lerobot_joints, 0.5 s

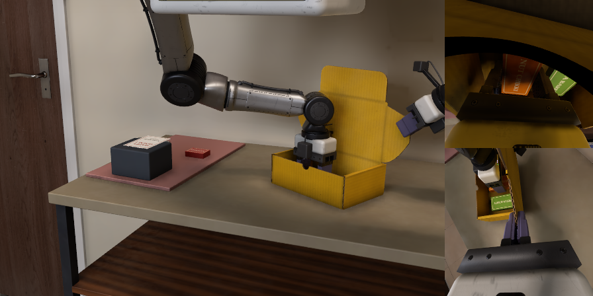R joints 56 54 -98 108 85 -17 -32, 428 -147 174, 21 73 -64, 95 -30 -2, 2. L joints 29 18 -67 84 34 -82 40, 411 61 24, 0 0 -100, -31 -95 0, 54. Torso joints 567. Base. Camera -752 -427 451, 80 53 -27, 55 -84 0
{"right_j1.pos": 55.5, "right_j2.pos": 53.8, "right_j3.pos": -97.9, "right_j4.pos": 108.1, "right_j5.pos": 84.8, "right_j6.pos": -16.7, "right_j7.pos": -32.0, "right_grip.pos": 2, "left_j1.pos": 28.8, "left_j2.pos": 17.6, "left_j3.pos": -66.7, "left_j4.pos": 83.6, "left_j5.pos": 33.7, "left_j6.pos": -81.8, "left_j7.pos": 39.6, "left_grip.pos": 57, "t1.pos": 566.8, "forward.pos": 0.0, "left.pos": 0.0, "turn_left.pos": 0.0}

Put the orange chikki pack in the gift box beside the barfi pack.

{"right_j1.pos": 55.5, "right_j2.pos": 53.8, "right_j3.pos": -97.9, "right_j4.pos": 108.1, "right_j5.pos": 84.9, "right_j6.pos": -16.8, "right_j7.pos": -32.2, "right_grip.pos": 0, "left_j1.pos": 28.8, "left_j2.pos": 17.4, "left_j3.pos": -67.4, "left_j4.pos": 81.9, "left_j5.pos": 33.6, "left_j6.pos": -80.0, "left_j7.pos": 39.9, "left_grip.pos": 73, "t1.pos": 567.1, "forward.pos": 0.0, "left.pos": -0.1, "turn_left.pos": 0.0}
